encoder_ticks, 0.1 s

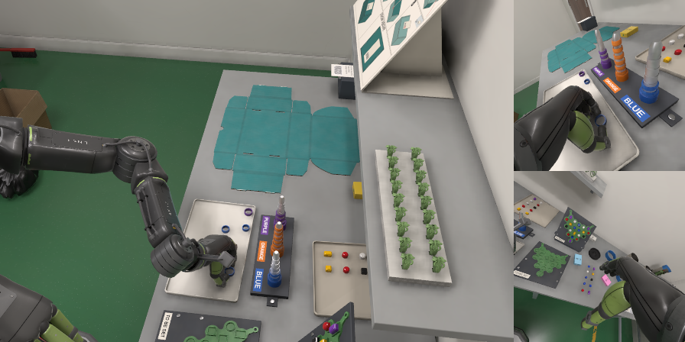R joints 120 36 -81 109 -94 96 -108, 445 -103 334, 0 0 -100, 100 0 0, 96, tips 15 -12 123, 21 106 124, 4 106 125, -13 107 122, -28 104 102. L joints 62 35 -73 90 29 -111 140, 555 282 4, 31 5 -95, 1 -100 -4, 13, tips 17 -22 107, 19 -57 108, 7 -44 74, -10 -41 66, -21 -40 59. Torso joints 347. Base. Camera 787 -288 913, -21 69 -69, 95 30 1
3413,2458,1123,3291,980,3143,825,96,15,-12,123,21,106,124,4,106,125,-13,107,122,-28,104,102,2758,2448,1222,3073,2377,787,3641,13,17,-22,107,19,-57,108,7,-44,74,-10,-41,66,-21,-40,59,347,0,0,2048

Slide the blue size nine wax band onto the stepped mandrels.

3413,2459,1123,3291,980,3143,825,96,15,-12,123,21,106,124,4,106,125,-13,107,122,-28,104,102,2774,2445,1230,3068,2383,776,3626,10,17,-26,106,19,-57,107,7,-44,71,-10,-41,64,-21,-40,57,347,0,0,2048
